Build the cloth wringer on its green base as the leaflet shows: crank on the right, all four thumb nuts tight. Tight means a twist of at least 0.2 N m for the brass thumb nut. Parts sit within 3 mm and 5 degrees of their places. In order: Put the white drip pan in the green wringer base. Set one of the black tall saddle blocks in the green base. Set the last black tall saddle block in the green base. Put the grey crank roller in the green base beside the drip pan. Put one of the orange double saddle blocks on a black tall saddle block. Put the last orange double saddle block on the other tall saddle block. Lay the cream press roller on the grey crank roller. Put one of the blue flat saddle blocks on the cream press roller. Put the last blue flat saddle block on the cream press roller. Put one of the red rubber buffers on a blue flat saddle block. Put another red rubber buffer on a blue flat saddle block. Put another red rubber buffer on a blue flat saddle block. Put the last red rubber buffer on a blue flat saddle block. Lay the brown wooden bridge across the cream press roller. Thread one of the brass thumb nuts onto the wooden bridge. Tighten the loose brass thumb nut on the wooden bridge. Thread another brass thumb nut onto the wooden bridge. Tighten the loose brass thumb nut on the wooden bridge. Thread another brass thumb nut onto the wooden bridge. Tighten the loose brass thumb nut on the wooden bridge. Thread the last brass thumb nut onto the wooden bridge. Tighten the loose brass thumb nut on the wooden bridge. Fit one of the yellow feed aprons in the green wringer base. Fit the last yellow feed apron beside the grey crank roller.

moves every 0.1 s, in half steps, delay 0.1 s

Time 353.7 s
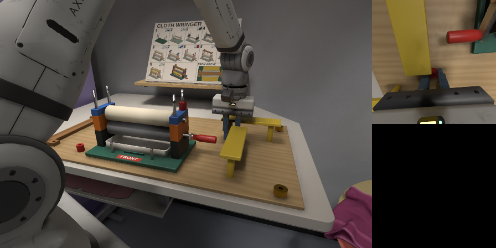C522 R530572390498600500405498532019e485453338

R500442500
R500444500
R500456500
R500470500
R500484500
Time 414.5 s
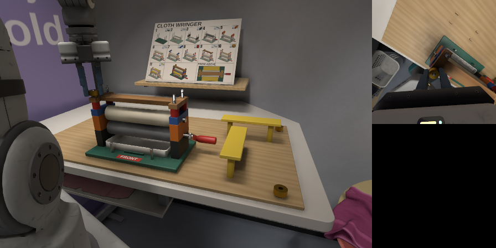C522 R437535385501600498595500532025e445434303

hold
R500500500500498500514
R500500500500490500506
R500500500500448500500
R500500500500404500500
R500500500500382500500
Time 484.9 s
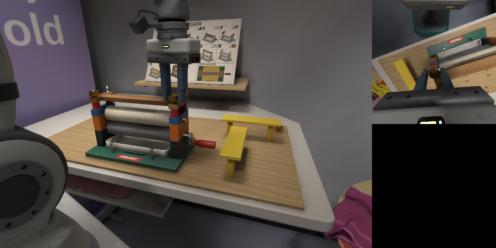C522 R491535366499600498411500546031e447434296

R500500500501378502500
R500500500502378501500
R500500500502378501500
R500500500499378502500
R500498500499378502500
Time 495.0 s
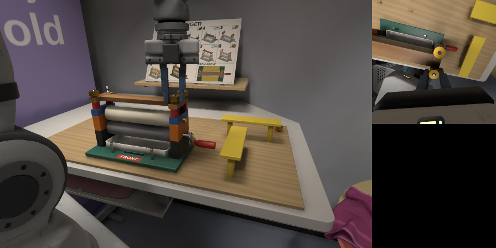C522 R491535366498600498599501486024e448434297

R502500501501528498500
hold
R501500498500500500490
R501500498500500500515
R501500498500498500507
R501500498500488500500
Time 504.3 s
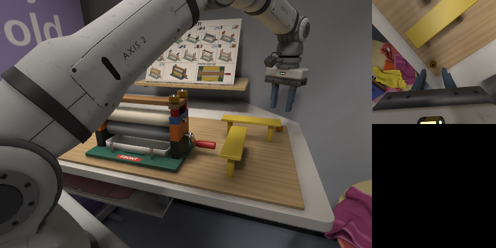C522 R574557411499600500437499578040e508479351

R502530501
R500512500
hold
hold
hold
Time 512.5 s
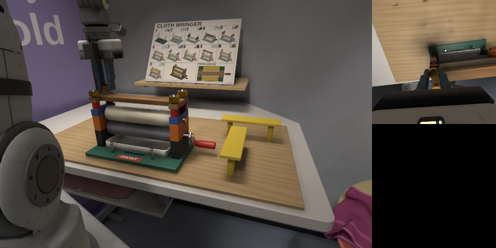C522 R442534398501600499589499455024e445436314

R498502501502620501500
R498502501500620500500
R499502502500622500500
R499502502502622501500
R499502502502620499500
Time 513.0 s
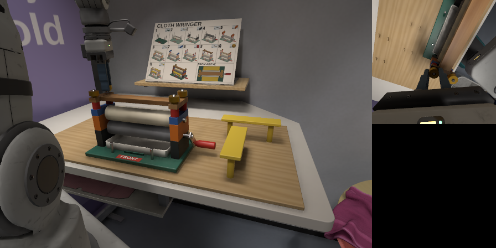C522 R442534398501600499503499400024e445436314

R499502502502620499500
R499502502502622501500
R499502502502622501500
R499502502502620501500
R499502502502620501500
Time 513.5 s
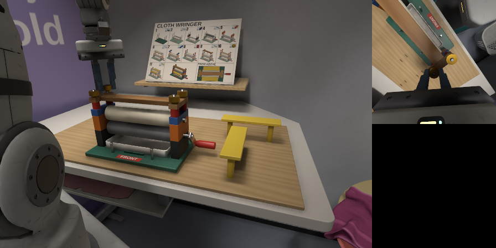C522 R442534398501600499412500452024e445436314

R499502502502622499500
R499502502502622499500
R500502500502620501500
R500502500502620501500
R500502500502622501500
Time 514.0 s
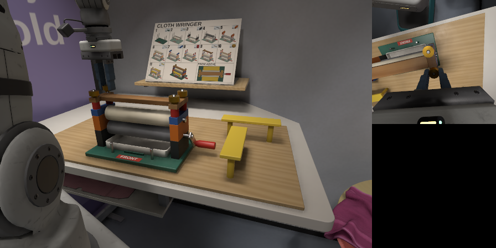C522 R442534398501600499411502546024e445436314

R500502500502622499500
R500502500502620499500
R500502500502620501500
R500502500502622501500
R500502500502622501500
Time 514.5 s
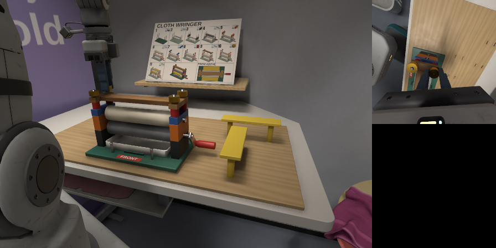C522 R442534398501600499511501599024e445436314

R500502500502620501500
R500502500502620499500
R500502500502614499500
R500502500502574499500
hold
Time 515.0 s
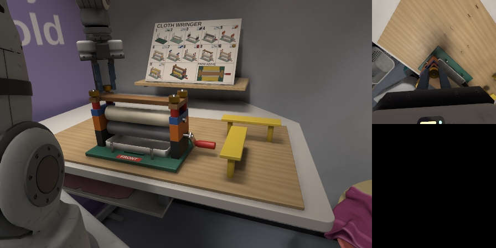C522 R442534398501600499593500537024e445436314

hold
R500502500500500500500
hold
hold
R499500502500496500514
R499500502500488500508
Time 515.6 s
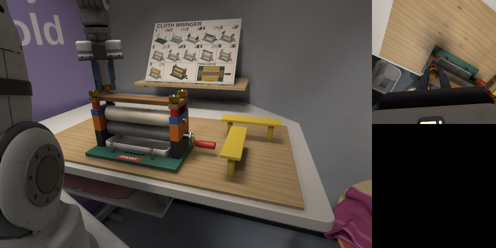C522 R442534398501600499597499525024e445436314

R499500502500448500500
R499500502500404500500
R500500500498380499500
R500500500498378499500
R500500500498378499500
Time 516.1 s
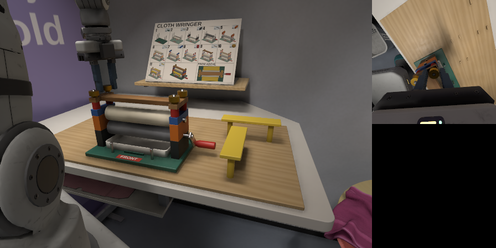C522 R442534398501600499567500574032e445436314

R500498500500378500500
R500498500499378502500
R500500500498378501500
R500500500498378499500
R498500499498376499500
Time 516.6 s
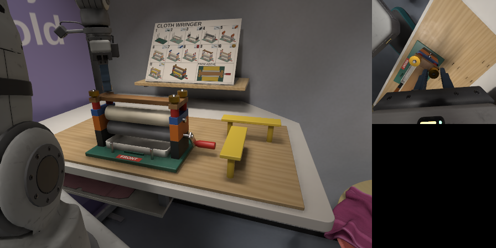C522 R442534398501600499454502589032e445436314

R500500500498376499500
R500500500498378499500
R500500500499378502500
R500500500499378502500
R500500500498378499500
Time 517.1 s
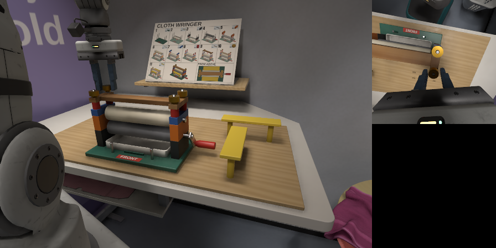C522 R442534398501600499400501498032e445436314

R500500500498378499500
R500500500500378500500
R502500501500378500500
R500498500498378499500
R500498500498378499500
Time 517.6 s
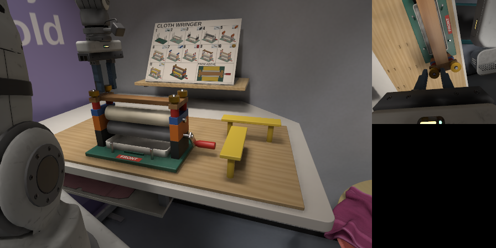C522 R442535398501600499457500410032e445436314

R500500500500378500500
R501500498500378500500
R500500500498378499500
R500500500498384499484
R500500500500422500500
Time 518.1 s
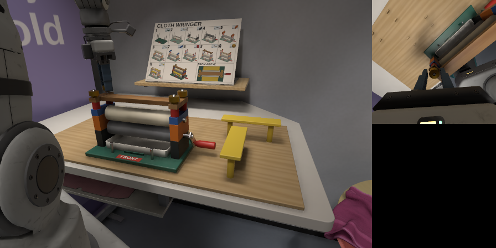C522 R442534398502600499562498421032e445436314

R500500500500474500500
R500500500500540500500
R498500501500594500500
R499500502502620501500
R499500502502626501500
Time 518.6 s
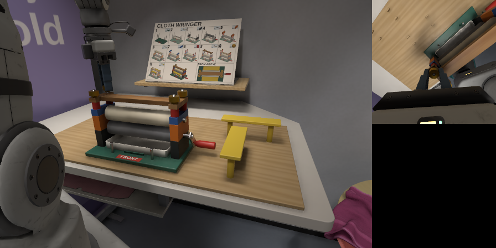C522 R442534398501600499546498411025e445436314

R499500502502626501500
R499500502502624501500
R499500502502624499500
R499500502502626499500
R499500502502626501500
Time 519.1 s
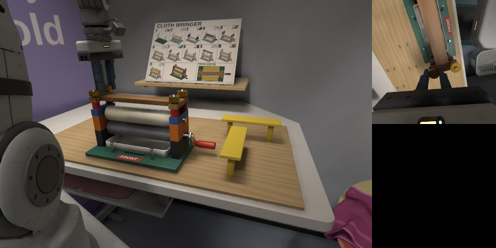C522 R442535398501600499440500420024e445436314

R499500502502624501500
R499500502502624499500
R499500502502624499500
R500500500502624501500
R500500500502624501500
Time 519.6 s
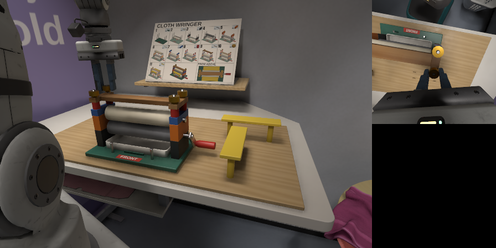C522 R442535398501600499402502520024e445436314

R500500500502624501500
R499500502502624501500
R498500501502624501500
R498500501502624501500
R498500501502624501500
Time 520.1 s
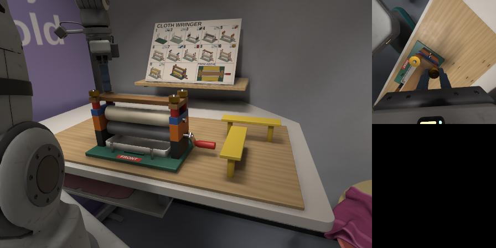C522 R442535398501600499475502597024e445436314

R499500502502624501500
R499500502502624501500
R499500502502624499500
R499500502502624499500
R500500500502616499500
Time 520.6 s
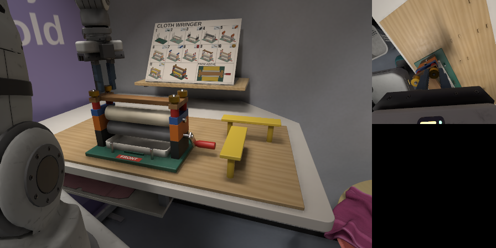C522 R442535398501600499577500564024e445436314

R500500500500574500500
R500500500500528500500
hold
hold
R500500500500498500515
R500500500500488500507
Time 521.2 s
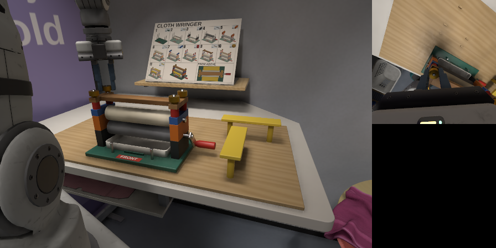C522 R442535398501600499597499525024e445436314

R500500500500448500500
R500500500500404500500
R500500500498382499500
R500500500498378499500
R500500500498378499500
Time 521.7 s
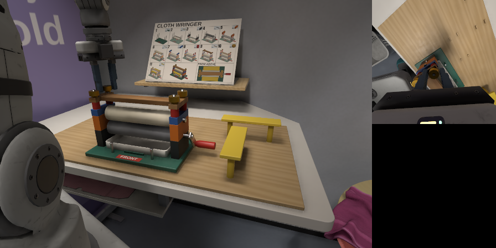C522 R442535398501600499567500574031e445436314

R501500498499378502500
R501500498498378501500
R500500500498378499500
R498500501498378499500
R500498500500378500500
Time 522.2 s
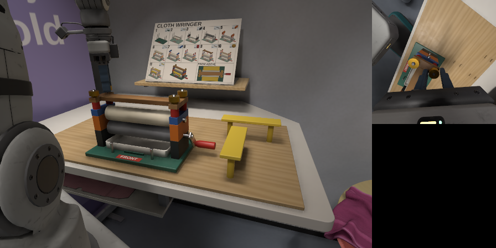C522 R442535398501600499464502593031e445436314

R500498500499378502500
R500500500498378499500
R500500500498378499500
R500500500498378499500
R501500498498378499500
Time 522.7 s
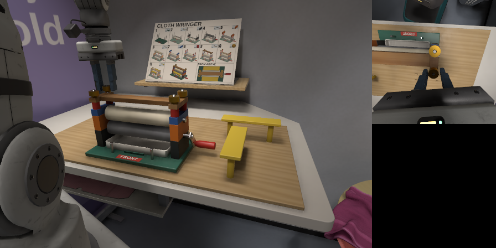C522 R442535398501600499400501509031e445436314

R500500500498378499500
R500500500498378499500
R500500500499376502500
R500500500499376502500
R500498500498378499500
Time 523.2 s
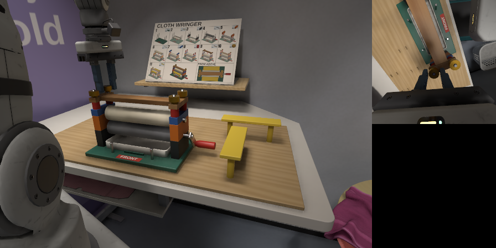C522 R442535398501600499448500415031e445436314

R500498500498378499500
R500500500500378500500
R500500500500378500500
R500500500500386500485
R500500500498424499500
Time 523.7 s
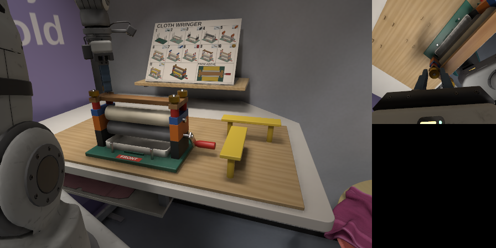C522 R442535398501600499553499415031e445436314

R500500500500474500500
R499500502502538501500
R499500502502592501500
R499500502502620501500
R499500502502626501500
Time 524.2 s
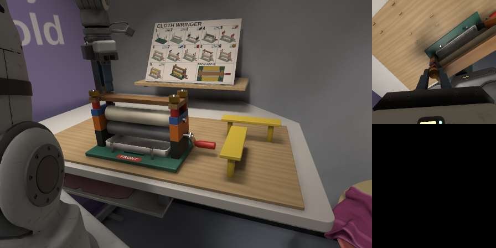C522 R442535398501600499555498417025e445436314

R499500502502626501500
R499500502502624501500
R500500500502624499500
R500500500502624499500
R500500500502624501500
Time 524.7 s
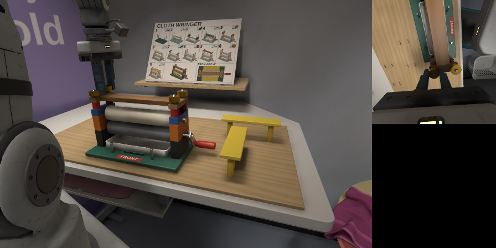C522 R442535398501600499448500414025e445436314

R500500500502624501500
R500500500500624500500
R500500500500622500500
R500500500502622501500
R500500500502624499500
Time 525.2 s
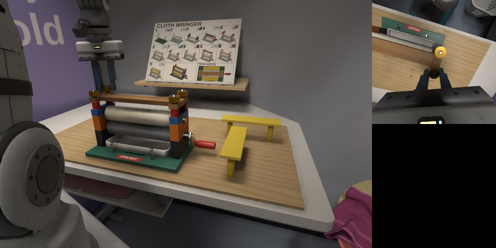C522 R442535398501600499400501509025e445436315

R498500499502624499500
R498500499500624500500
R498500499502624501500
R498500499502624501500
R498500501502624501500
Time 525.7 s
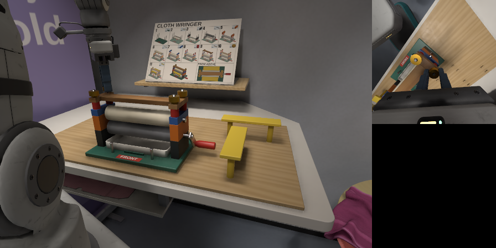C522 R442535398502600499465502594025e445436314

R498500501502624501500
R498500501502624501500
R498500501502624501500
R498500501502622499500
R499500502502614499500
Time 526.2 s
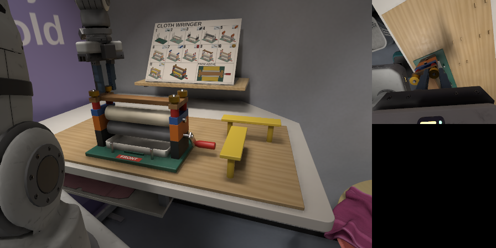C522 R442535398501600498569501572025e445436315

R499500502502574499500
R499500502502530501500
hold
hold
R499500502500496500514
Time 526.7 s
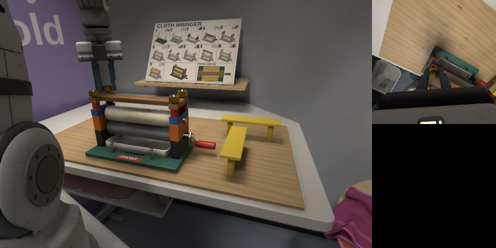C522 R442535398501600499597499524025e445436315

R499500502500488500506
R499500502500448500500
R500500500500404500500
R501500498500380500500
R500500500500378500500
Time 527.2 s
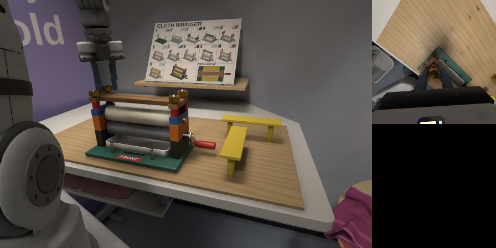C522 R442535398501600499582500557031e445436315

R500500500498378499500
R500500500498378499500
R500500500498378501500
R500498500498378501500
R500500500498378499500
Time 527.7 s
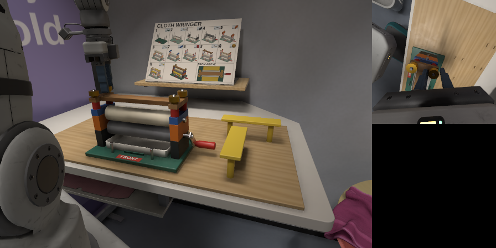C522 R442535398501600499485501599031e445436315

R500500500500378500500
R500500500500378500500
R500500500498378499500
R498500499498376499500
R500500500498376499500
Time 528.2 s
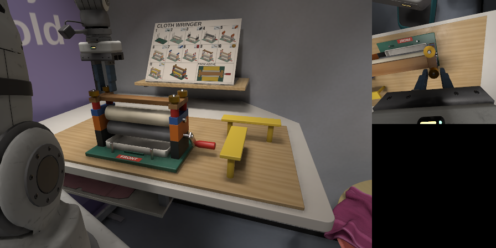C522 R442535398501600499405502531031e445436314

R501498498498378499500
R500498500498378499500
R500500500498378499500
R500500500498378501500
R500500500498378501500
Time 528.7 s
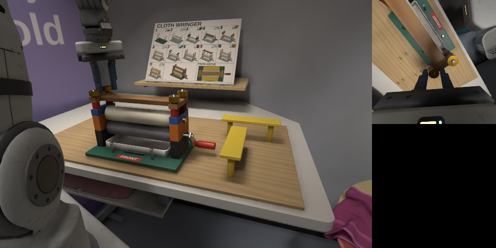C522 R442535398502600499430500428031e445436315

R500500500500378500500
R500500500500378500500
R500500500500378500500
R500500500498378499500
R501500498498384499485
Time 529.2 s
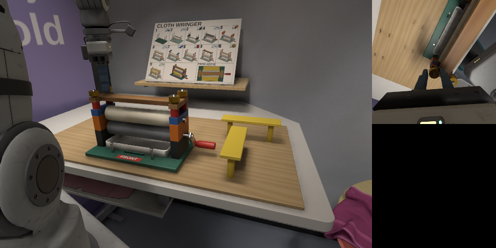C522 R442535398501600499533499406031e445436315

R500498500500422500500
R500500500500474500500
R500500500500540500500
R500500500502592501500
R499500502502620501500
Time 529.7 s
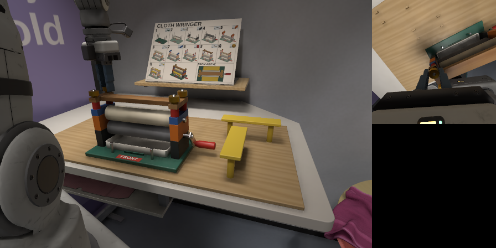C522 R442535398502600499571498429025e445436314

R499500502502626501500
R499500502502624501500
R499500502502624501500
R499500502502624501500
R499500502502624501500
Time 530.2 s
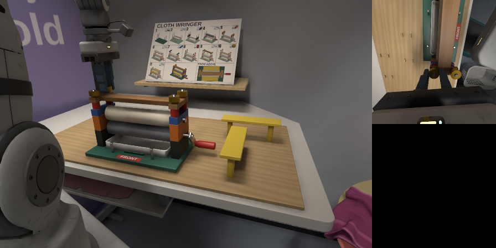C522 R442535398501600499480499402025e445436315

R499500502502624499500
R499500502502624499500
R499500502502624499500
R499500502502624499500
R499500502502622499500
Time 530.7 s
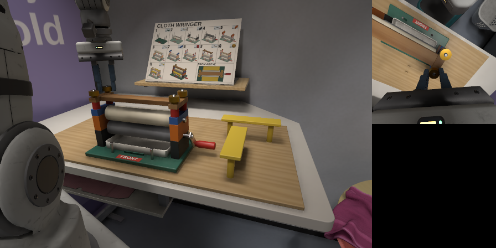C522 R442535398501600498401501487025e445436315

R499500502502622499500
R499500502502624499500
R499500502502624501500
R499500502502624501500
R499500502502624501500
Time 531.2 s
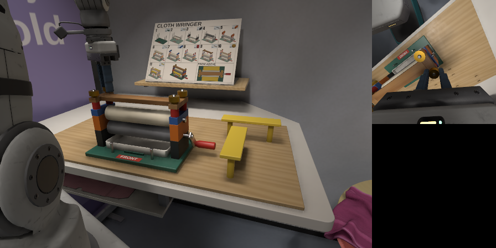C522 R442535398501600498445502584025e445436315

R499500502502624499500
R499500502502624499500
R499500502502624499500
R499500502502624499500
R499500502502622499500
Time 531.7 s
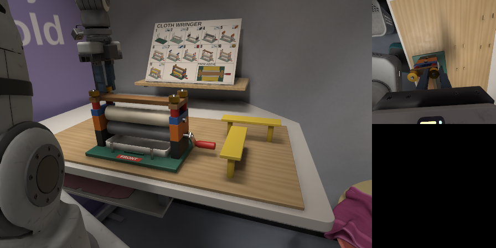C522 R442535398501600498552501586025e445436315

R499500502504614499500
R499500502502574499500
R500500500502530499500
hold
hold
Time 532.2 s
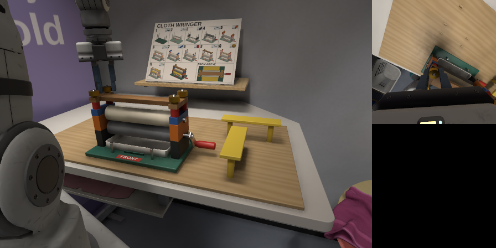C522 R442535398501600498597499526025e445436315

R500500500500496500514
R500500500500488500506
R500500500500448500500
R500500500498404499500
R500500500498382499500
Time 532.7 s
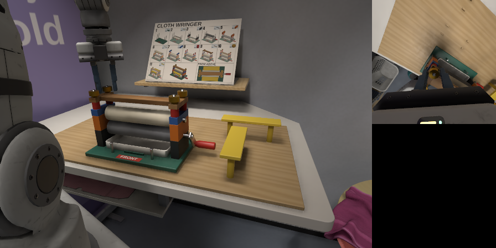C522 R442535398501600499592499540031e445436314

R500500500498378499500
R500500500500378500500
R500500500498378501500
R500500500498378501500
R500500500498378499500
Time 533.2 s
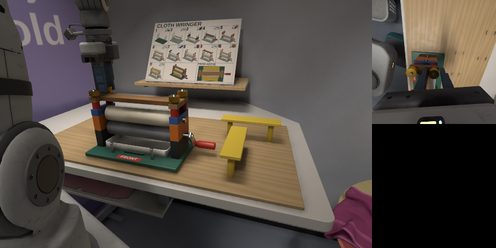C522 R442535398501600499507501600031e445436315

R500498500500378500500
R500498500500378500500
R500500500498378499500
R500500500498378499500
R500500500498378499500
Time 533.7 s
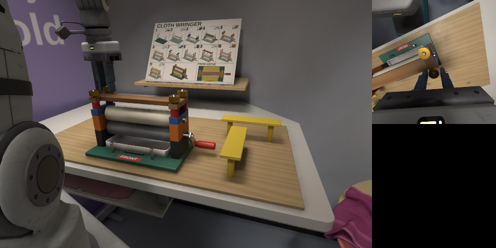C522 R442535398501600499414502551031e445436314

R500500500498378501500
R500500500498378499500
R500500500498378499500
R501500498500378500500
R500500500499378502500
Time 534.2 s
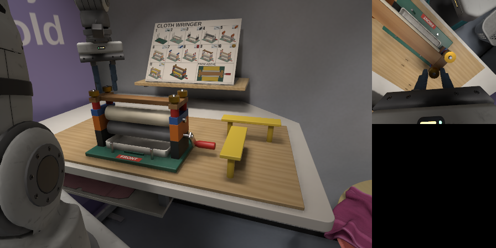C522 R442535398501600499416501446031e445436315

R500500500498378499500
R500500500498378499500
R500500500498378499500
R500498500500384500485
R500500500500422500500
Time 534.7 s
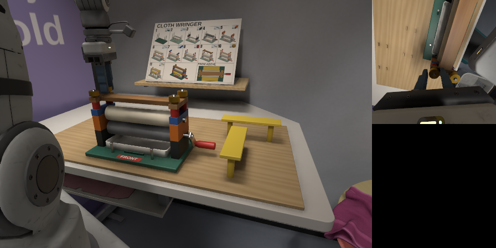C522 R442535398501600499511498401031e445436315

R500500500500472500500
R500500500500538500500
R499500502502588501500
R499500502502614501500
R500500500502618501500
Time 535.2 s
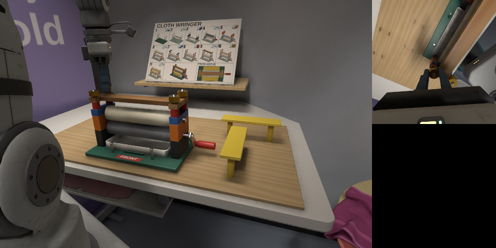C522 R442535398501600499515499401024e445436315

R500500500502618501500
R500500500502618501500
R500500500501618498500
R500500500501616498500
R500500500500616500500
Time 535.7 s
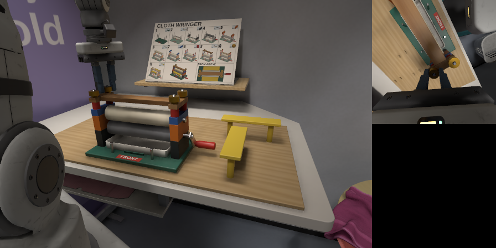C522 R442535398501600499421500439024e445436315

R500500500502618501500
R500500500502618501500
R500500500502616501500
R500500500502616501500
R500500500502618501500
